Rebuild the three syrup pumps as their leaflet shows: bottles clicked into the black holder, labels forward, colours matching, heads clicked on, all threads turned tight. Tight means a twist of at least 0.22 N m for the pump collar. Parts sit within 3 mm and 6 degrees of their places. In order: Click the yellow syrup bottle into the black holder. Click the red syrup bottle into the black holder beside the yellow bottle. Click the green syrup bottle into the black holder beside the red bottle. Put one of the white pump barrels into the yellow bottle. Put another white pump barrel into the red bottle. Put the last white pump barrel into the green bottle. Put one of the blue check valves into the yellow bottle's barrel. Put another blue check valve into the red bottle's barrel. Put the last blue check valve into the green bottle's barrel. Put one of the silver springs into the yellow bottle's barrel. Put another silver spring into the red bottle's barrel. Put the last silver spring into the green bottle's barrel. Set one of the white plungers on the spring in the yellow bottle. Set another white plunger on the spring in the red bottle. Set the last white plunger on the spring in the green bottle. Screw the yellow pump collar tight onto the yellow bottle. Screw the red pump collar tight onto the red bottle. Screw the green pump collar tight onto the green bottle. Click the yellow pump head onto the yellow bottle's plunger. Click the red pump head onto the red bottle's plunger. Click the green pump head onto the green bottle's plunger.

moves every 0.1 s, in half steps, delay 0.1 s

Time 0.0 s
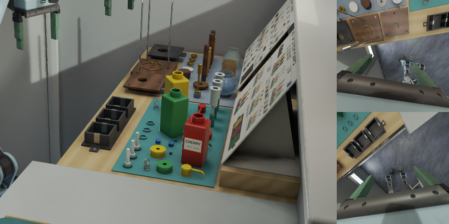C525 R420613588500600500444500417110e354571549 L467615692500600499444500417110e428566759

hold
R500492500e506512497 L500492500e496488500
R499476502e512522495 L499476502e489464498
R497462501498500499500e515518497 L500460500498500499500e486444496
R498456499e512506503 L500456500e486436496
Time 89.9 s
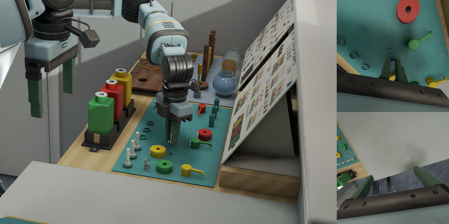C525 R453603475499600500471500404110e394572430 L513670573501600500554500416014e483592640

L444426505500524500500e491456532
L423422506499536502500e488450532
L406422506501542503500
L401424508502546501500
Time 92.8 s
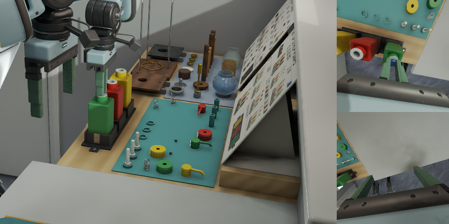C525 R453603475499600500471500404110e394572430 L465641576500600499480499402014e478575652

hold
L500500500500500500500
hold
L500494500
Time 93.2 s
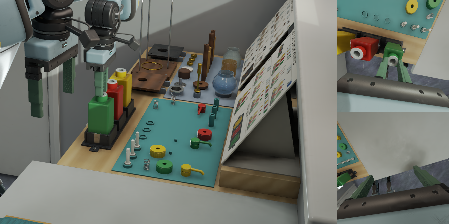C525 R453603475499600500471500404110e394572430 L465641576501600500480500402026e478575651

L500480500
L507468508
L515462522500504500500
L526470543500508500504
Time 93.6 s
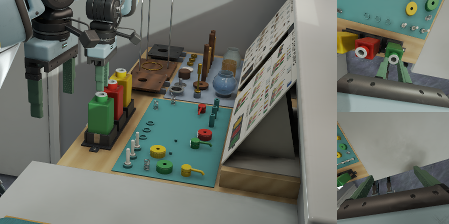C525 R453603475499600500471500404110e394572430 L466636577501600500480500402026e477573653

L541492565500512500500
L554512579500514500500e464526579
L557526586500514500500e459532580
L558534588500514500500e455534574
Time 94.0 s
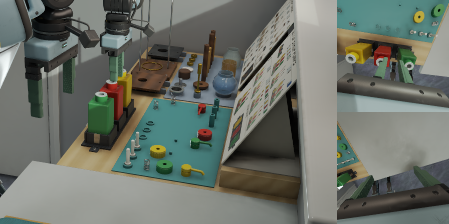C525 R453603475499600500471500404110e394572430 L475635592500600499471499404030e471576667

L558540588503516499500
L557544586501516498500
L554552582500514500500
L554556582500514500500
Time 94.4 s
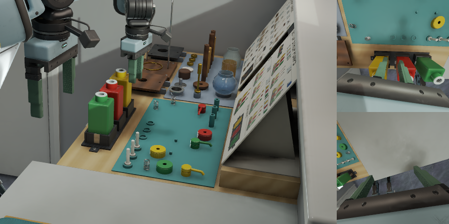C525 R453603475499600500471500404110e394572430 L489646613500600499460500409030e459586684

L553558581501514498500
L549558575501514498500e475516523
L544556564501512498500
L533546547501508498500
